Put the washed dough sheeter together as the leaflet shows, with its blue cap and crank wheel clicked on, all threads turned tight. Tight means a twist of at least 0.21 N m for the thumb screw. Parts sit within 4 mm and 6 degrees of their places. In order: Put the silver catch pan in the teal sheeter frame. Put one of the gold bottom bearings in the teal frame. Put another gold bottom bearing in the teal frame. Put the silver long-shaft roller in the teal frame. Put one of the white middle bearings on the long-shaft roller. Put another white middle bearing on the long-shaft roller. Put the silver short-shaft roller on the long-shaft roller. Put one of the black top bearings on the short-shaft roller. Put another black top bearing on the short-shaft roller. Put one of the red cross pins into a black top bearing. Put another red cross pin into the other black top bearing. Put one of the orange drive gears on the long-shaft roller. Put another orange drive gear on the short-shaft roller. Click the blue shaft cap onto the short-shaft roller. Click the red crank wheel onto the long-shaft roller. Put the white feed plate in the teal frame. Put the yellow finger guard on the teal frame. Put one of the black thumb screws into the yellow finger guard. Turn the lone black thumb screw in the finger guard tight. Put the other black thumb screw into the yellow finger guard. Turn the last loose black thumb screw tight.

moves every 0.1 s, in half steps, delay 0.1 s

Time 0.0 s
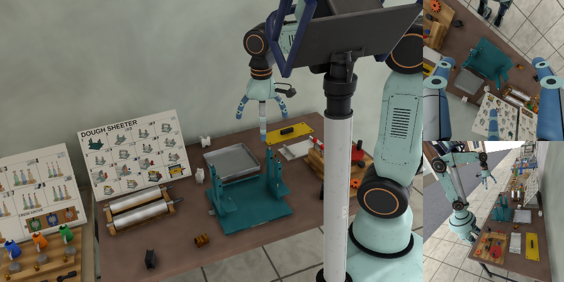C535 R527636471500600501410500457142t500418647i571541647m429541647e600569425

hold
R500508500
R502522499e500520500
R502534499e501540502
R500536497e501548502
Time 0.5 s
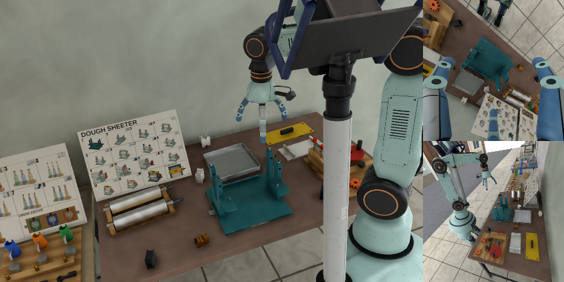C535 R527640472500600500410500457142t500418647i571541647m429541647e600570425

R499522498e501534502
hold
R498500504
hold
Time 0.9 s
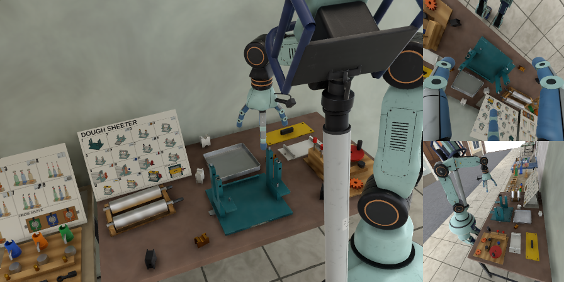C535 R527644471500600501410500457142t500418647i571541647m429541647e601577425

hold
hold
hold
B500501500
B500504500
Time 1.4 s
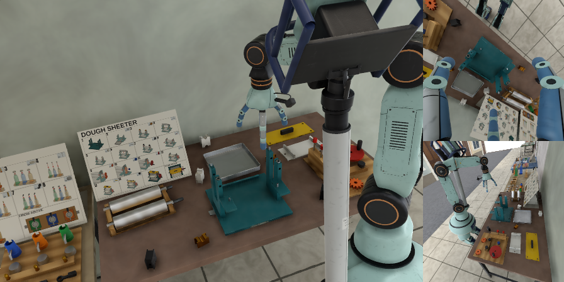C535 R527644471500600501410500457142t500418647i571541647m429541647e601577425

B499506499
B499509498
B499511498
B499513499
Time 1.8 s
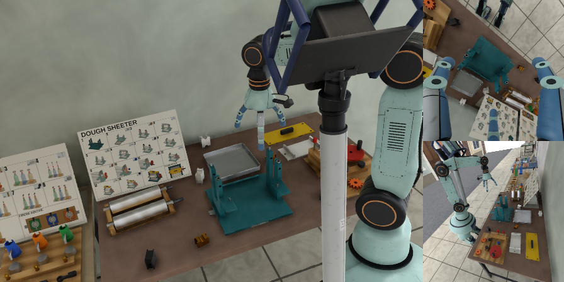C535 R525644470500600501409500458142t500418647i571541647m429541647e599577423

B499515498
B499518497
B499520497
B499522497
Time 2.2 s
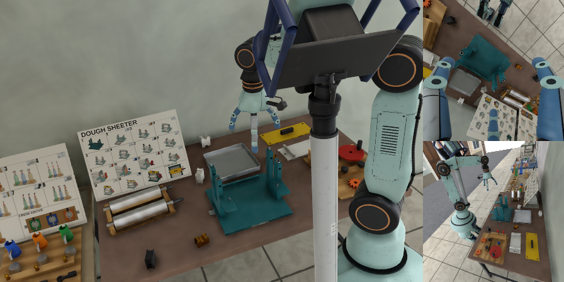C535 R520644468500600501409500458142t500418647i571541647m429541647e593577420

B499524497
B498526497
B498527497
B498529496
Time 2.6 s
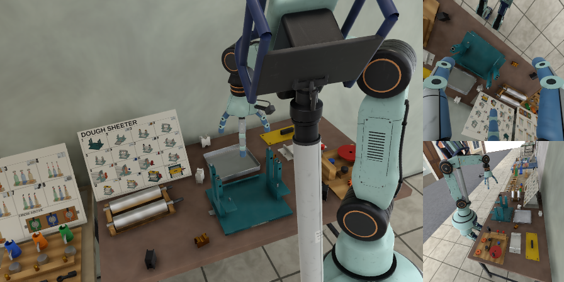C535 R511644463500600501409500459142t500418647i571541647m429541647e584577415

B498531495
B498532495
B498534496
B498535496
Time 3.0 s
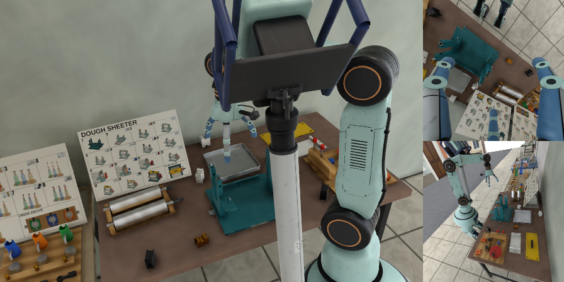C535 R500644458500600501408500460142t500418647i571541647m429541647e572577409

B498536495
B497537495
B497538495
B498539495
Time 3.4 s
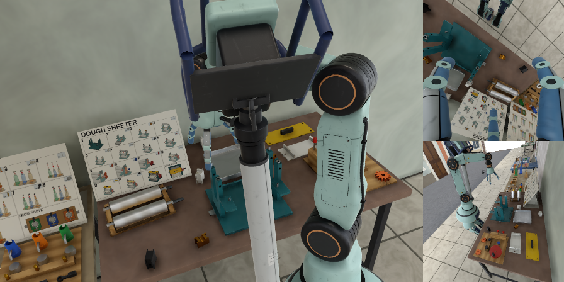C535 R487644452500600501408500462142t500418647i571541647m429541647e558577402

B498539494
B497540494
B497540494
B498540495
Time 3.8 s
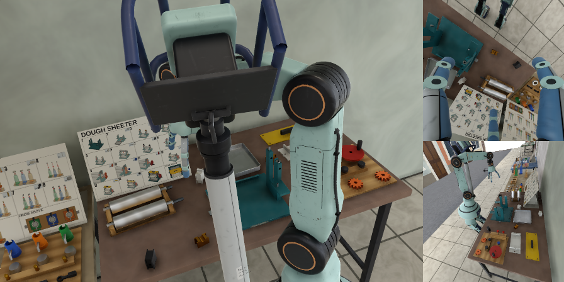C535 R472644445500600501407500463142t500418647i571541647m429541647e543577394

B498540495
B497540495
B497540494
B498539494
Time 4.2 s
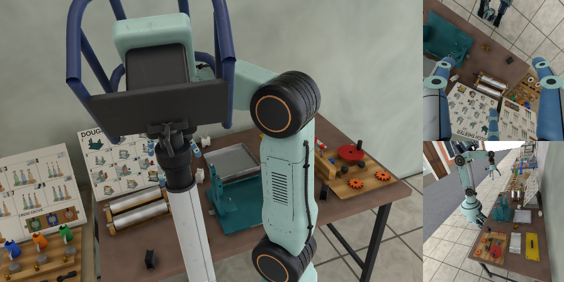C535 R457644439500600501406500465142t500418647i571541647m429541647e527577386

B498538495
B498538495
B497537495
B497536495
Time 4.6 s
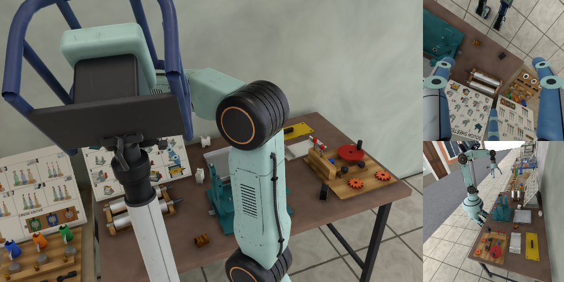C535 R442644433500600501406500466142t500418647i571541647m429541647e511577379

B498534495
B498533496
B498532496
B498531496
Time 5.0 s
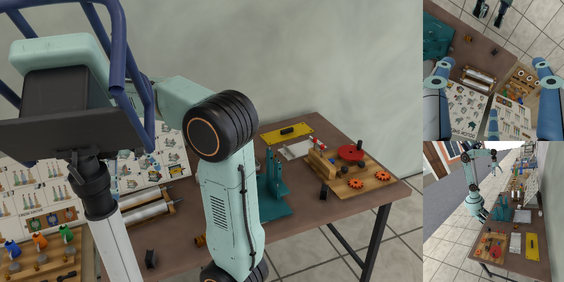C535 R429644427500600501405500468142t500418647i571541647m429541647e497577373

B498529496
B498527496
B499525496
B499523497
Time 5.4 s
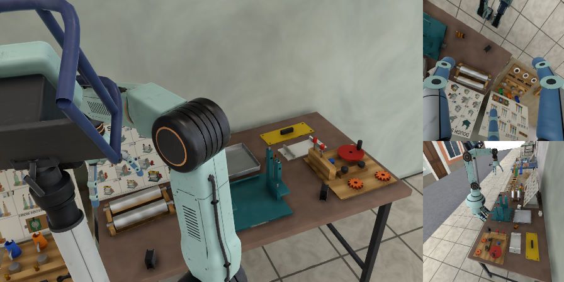C535 R418644423500600501405500469142t500418647i571541647m429541647e486577368

B498521497
B498519498
B499517498
B499515498
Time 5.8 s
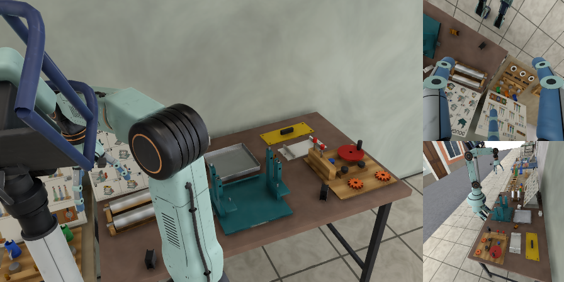C535 R410644420500600501405500470142t500418647i571541647m429541647e477577364

B499512498
B500510499
B500508499
B500505499
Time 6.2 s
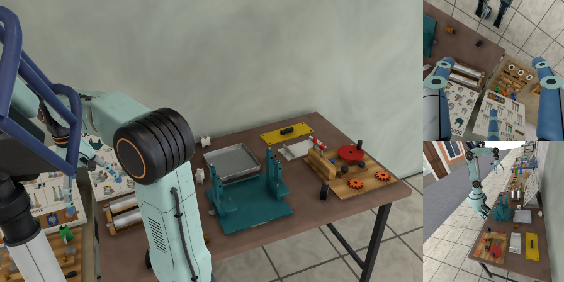C535 R405644418500600501405500470142t500418647i571541647m429541647e472577362

B499503499
R503500500
hold
hold
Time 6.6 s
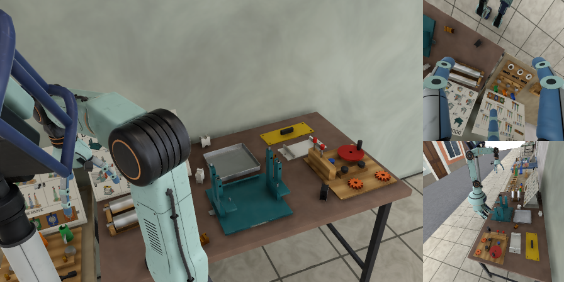C535 R404644418500600501405500470142t500418647i571541647m429541647e470577361

hold
R523494525500510500500t500511500i491495500m509495500
R548492549498518501500t500512500i490494500m510494500
R559500561500522503500t500510499i491495499m509495499
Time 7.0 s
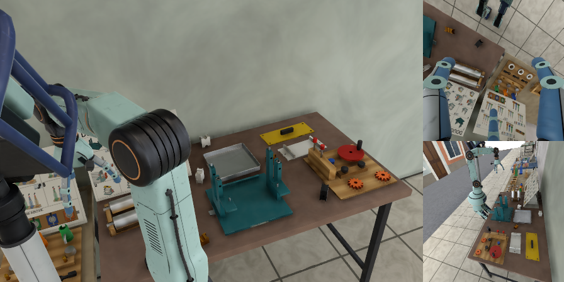C535 R406644420500600501404500473141t500421647i568539647m432539647e470577361

R558512564500524503500t500507499i491495499m509495499
R558520564500524500500t500506500i490494500m510494500
R557522562500524500500t500506500i489494500m511494500
R559524561501524502500t500506500i489494500m511494500
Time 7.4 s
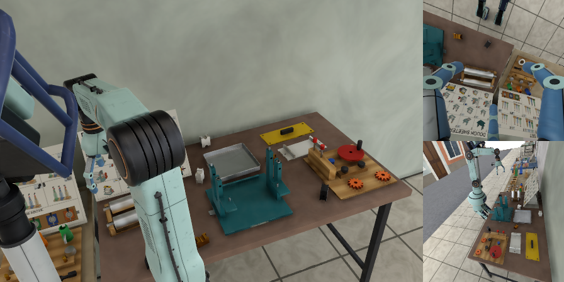C535 R418645433498600499401498490112t500434646i555532646m445532646e468577362

R559526561501524502500t500507500i490494500m510494500
R559528561501524502500t500508500i490494500m510494500
R557530562501522502500t500508500i490494500m510494500
R556530561503522500500t500509500i490494500m510494500
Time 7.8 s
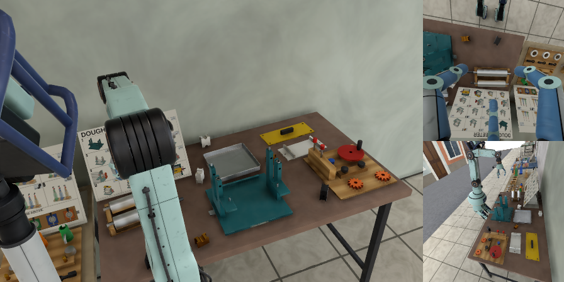C535 R431651447496600499400496508087t500443647i542524647m458524647e465578367

R558530560502524499500t500509500i490494500m510494500
R556532561501524502500t500511500i490494500m510494500
R556532561501524502500t500512500i489494500m511494500
R558534560503524500500t500512500i489494500m511494500
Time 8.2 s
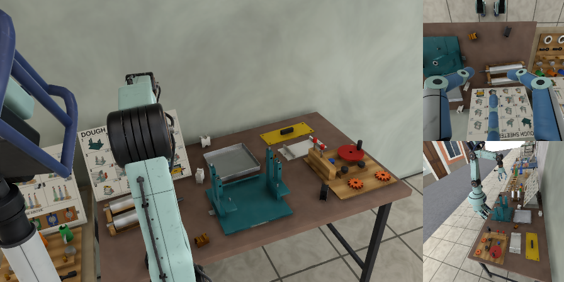C535 R444658460494600500403494525060t500455647i530517647m470517647e463580376

R556534558503524500500t500512500i494497500m506497500
R555534559503522500500t500512500i495497500m505497500
R555536559503522500500t500512500m503498500
R555538559501524502500t500503499i493496498m507496498
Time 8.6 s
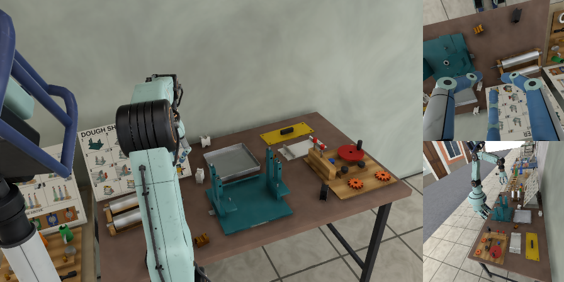C535 R455664471493600502409493540037t500469647i521512647m479512647e464584387

R555538556501524502500t500512494i481489490m519489490
R555538556503522500500t500505498i494497497m506497497
R554538558503522500500t500512496i489494494m511494494
R552540556504522502500t500497503i511506505m489506505
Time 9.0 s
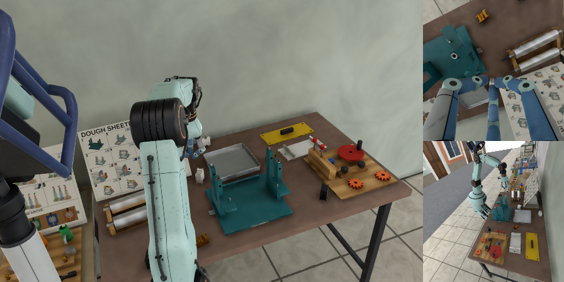C535 R468673486492600504418491557007t500482643i508504641m493504641e468590399

R552542556504522502500
R554542555503522500500t500494504i510506505
R551544554503522500500
R551546554504522502500
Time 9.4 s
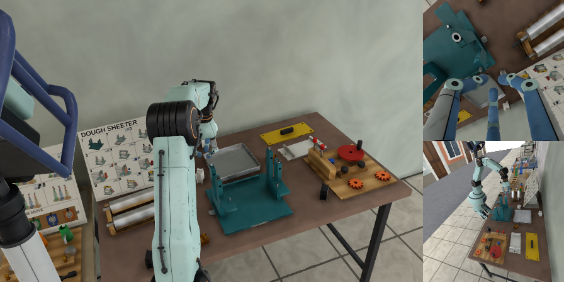C535 R480682498492599507429489569023t500480646i517510646m483510646e473598411

R551548554506522501500
R550548553504522499500
R549550551503522500500
R546554551504520502500
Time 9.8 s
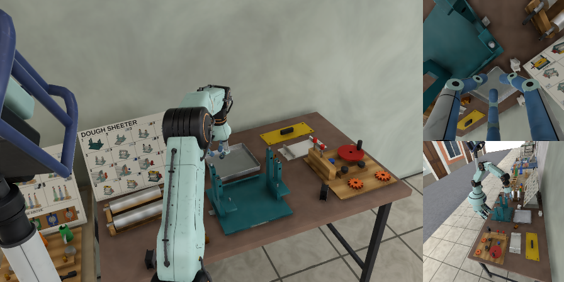C535 R491693510492599510442487580026t500479647i518510647m482510646e478608422

R546556551504520502500
R545558546504520499500
R544562545504518499500
R539568541503516500500
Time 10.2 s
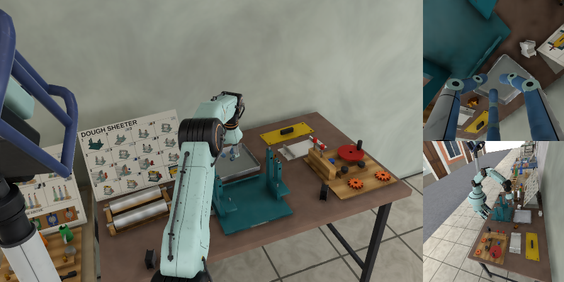C535 R502705521493599513455485588026t500479647i518510647m482510646e484622431

R534570537503514500500
R524570527503510500500
R514564517503508500500
R509546509
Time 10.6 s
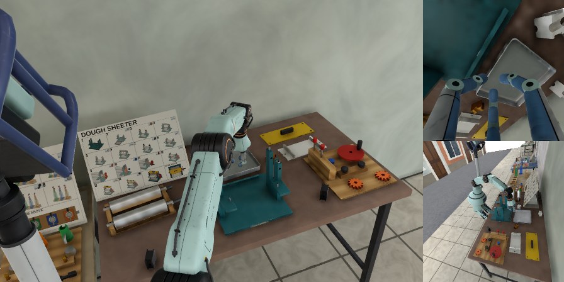C535 R509720529493599515464484592026t500479647i518510647m482510646e489639438

R505524507
R502510503502500499500
hold
hold
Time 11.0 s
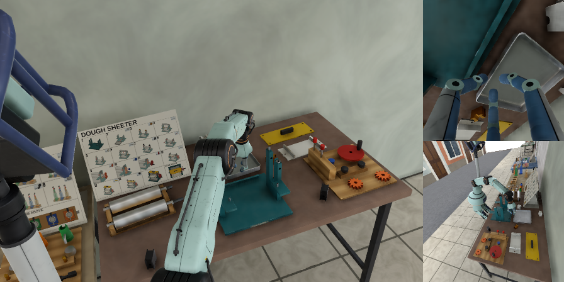C535 R510726530494599516466483592026t500479647i518510647m482510646e490644439

hold
hold
R500520503
R497540507
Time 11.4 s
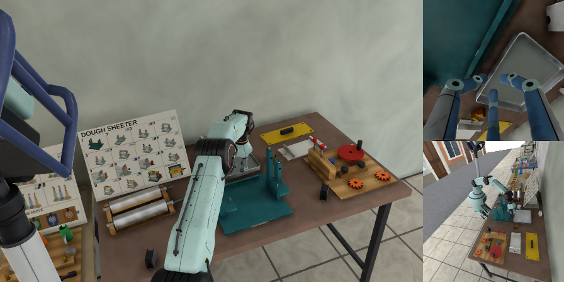C535 R510727530494599516466483592026t500479647i518510647m482510646e490644439

R496548508
R497544507
R498534504
R500524503
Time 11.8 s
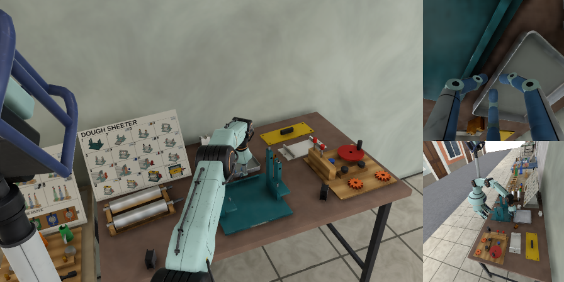C535 R510737532494599516466483592026t500479647i518510647m482510646e490651441

R500510503
hold
hold
hold
Rt500521494i486492495m513492496
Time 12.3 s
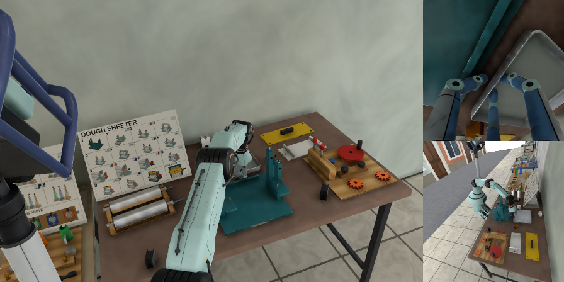C535 R509739532494599516466483592025t500479647i518510647m482510646e491653442

Rt500525489i482489490m518490490
Rt500525487i482490489m518490489
R500500500t500525484i484488488m516489488
Rt500524483i486486487m514486487
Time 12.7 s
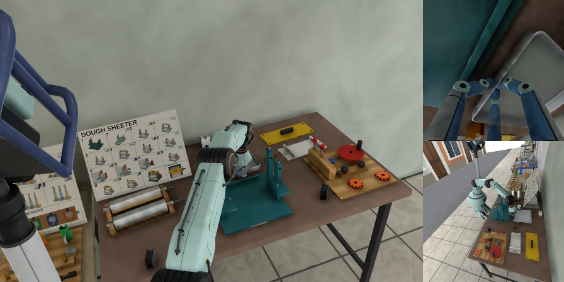C535 R510739532494599516466483592002t500494643i506508642m493508642e491653442

Rt500525482i487484487m513484487
Rt500525481
hold
Rm512484488
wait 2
R500484500504500502500
R502466499507500503500
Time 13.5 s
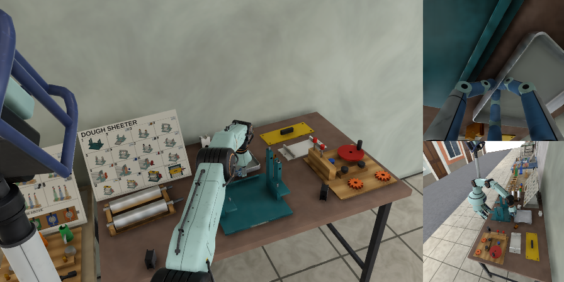C535 R509739532494599516466483592001t500496643i506509642m494509642e491653442

R500446497511500505500
R500430497513500505500
R503416498513500505500
R504410499513500505500
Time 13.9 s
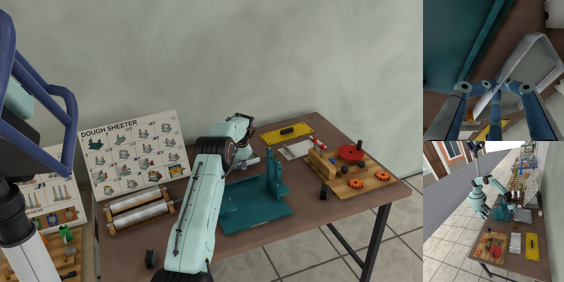C535 R510726532491597524466474591003t500497642i506511643m493511643e491641438

R508408497
R510408493504500502500
R512410486
R513412476
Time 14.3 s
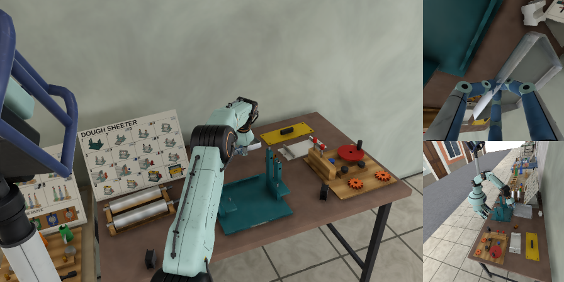C535 R511706531489595529467469589003t500497642i506511643m493511643e491629433

R513418463
R515422455
R515428445
R516434437
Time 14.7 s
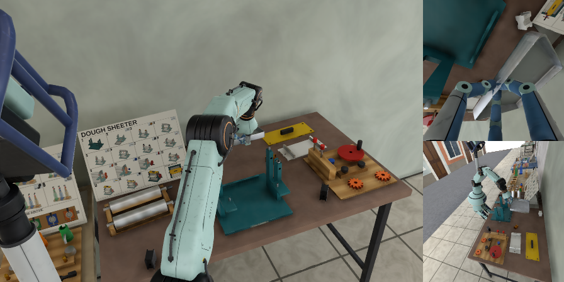C535 R514689522490595529467469589003t500497642i506511643m493511643e490616425

R517440431
R516448427
R516454422
R515458418
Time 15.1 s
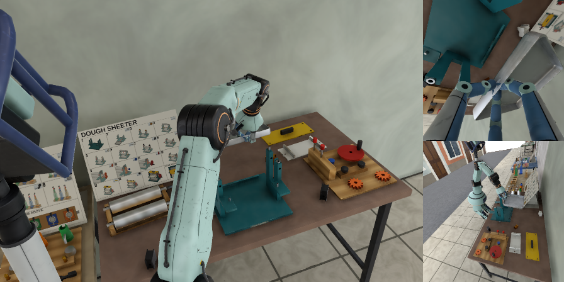C535 R517678509489595529467469589003t500497642i506511643m493511643e488602413

R515464415
R516470412
R516476412
R514480413
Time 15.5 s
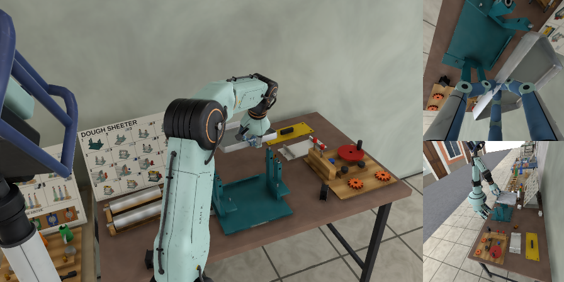C535 R521669488489595529467469589003t500497642i506511643m493511643e485591399

R515484411498498501500
R514490409
R514494409498498501500
R515498411497498502500
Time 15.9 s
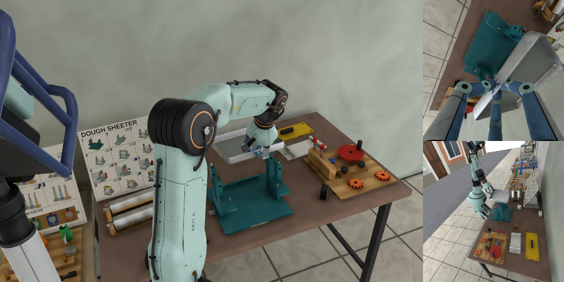C535 R524667469489595528466469589003t500497642i506511643m493511643e480584386

R515502411498498504500
R514508409500498503500
R512514410500498503500
R512518410
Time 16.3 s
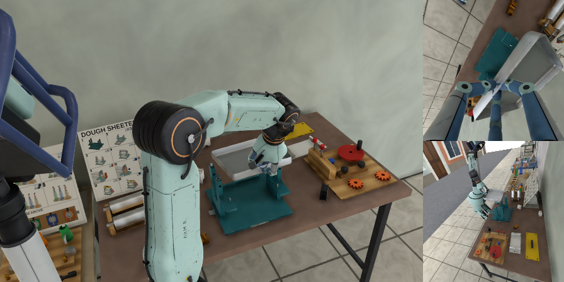C535 R527668449487595527465470589003t500497642i506511643m493511643e476580376

R514526413501500502500
R514532416
R515538418501502502500
R515544421
